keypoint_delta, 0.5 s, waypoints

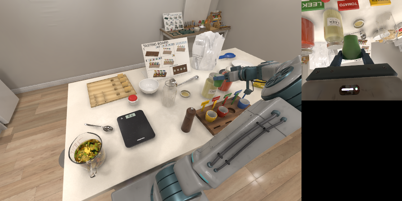R 396 419 626, -42 60 68, -88 -8 -47, 57. Base. Head -24 44. Camera 643, 0 69 72, 100 0 0

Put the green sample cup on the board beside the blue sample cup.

R597528424500469516514477530 B500500500
